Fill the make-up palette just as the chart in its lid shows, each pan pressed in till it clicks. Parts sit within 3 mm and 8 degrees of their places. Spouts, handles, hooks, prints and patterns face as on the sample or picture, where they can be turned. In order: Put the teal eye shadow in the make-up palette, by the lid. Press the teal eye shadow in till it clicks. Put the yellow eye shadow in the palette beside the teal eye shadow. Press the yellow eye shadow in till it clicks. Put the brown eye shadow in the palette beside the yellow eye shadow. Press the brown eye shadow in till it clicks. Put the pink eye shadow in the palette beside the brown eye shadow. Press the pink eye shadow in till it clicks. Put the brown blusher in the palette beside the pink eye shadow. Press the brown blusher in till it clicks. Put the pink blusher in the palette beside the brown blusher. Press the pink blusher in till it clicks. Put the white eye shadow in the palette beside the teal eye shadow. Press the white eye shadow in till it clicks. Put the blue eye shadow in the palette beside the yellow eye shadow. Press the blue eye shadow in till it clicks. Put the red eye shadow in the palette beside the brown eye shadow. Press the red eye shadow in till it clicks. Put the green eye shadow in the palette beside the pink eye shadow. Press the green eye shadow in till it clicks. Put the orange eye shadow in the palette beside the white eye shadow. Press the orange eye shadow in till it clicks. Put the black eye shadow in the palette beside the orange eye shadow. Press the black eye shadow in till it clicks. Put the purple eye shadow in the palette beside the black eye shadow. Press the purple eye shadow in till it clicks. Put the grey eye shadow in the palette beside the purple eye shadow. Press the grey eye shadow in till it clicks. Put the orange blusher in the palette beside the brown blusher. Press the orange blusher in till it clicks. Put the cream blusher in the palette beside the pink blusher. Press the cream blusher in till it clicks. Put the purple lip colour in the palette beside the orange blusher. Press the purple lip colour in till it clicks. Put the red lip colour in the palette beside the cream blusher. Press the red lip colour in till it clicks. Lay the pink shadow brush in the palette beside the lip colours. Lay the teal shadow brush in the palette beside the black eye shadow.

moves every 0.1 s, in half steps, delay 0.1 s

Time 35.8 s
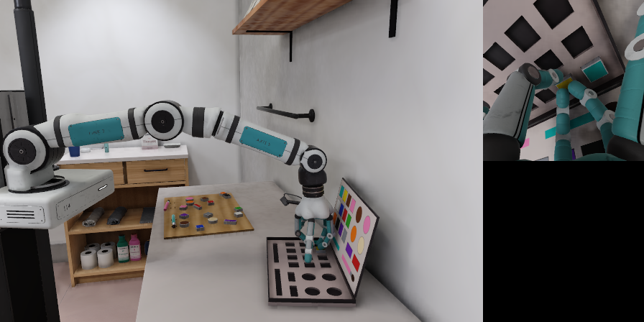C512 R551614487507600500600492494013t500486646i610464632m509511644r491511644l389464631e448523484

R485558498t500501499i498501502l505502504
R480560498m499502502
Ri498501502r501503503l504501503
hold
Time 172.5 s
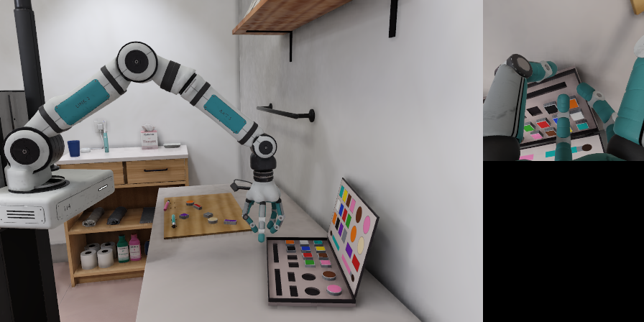C512 R512607505501600500598499521037t500473647i612464629m516521647r484522647l387464629e430484492

R417498564500478500500
R417498564500476500500
R415498563502476501500
R415500563502476501500
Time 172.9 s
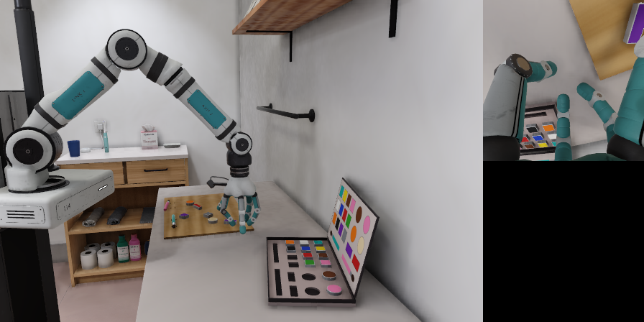C512 R495607520501600500593500538038t500473647i612464629m516522647r484522647l387464629e421476498

R417498564502476501500
R417498564500478500500
R415498563499478502500
R415498563501476503500
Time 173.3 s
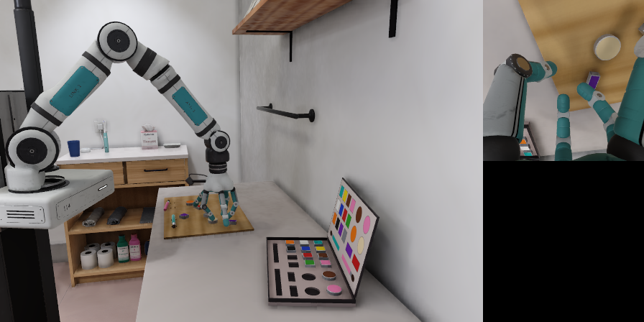C512 R477607534501600500584499554038t500473647i612464629m516522647r484522647l387464629e412471504

R417498564502476501500
R418498562502476501500
R421498559500476500500
R430500553500478500500
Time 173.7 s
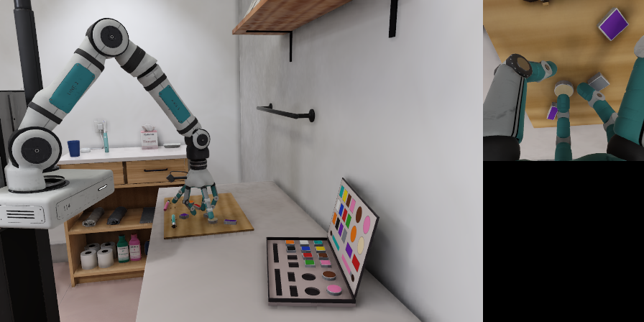C512 R459607549500600500573500568038t500473647i612464629m516522647r484522647l387464629e404467510

R439500544502478501500
R455500532502480501500
R468502521502484501500
R483502511502490501500
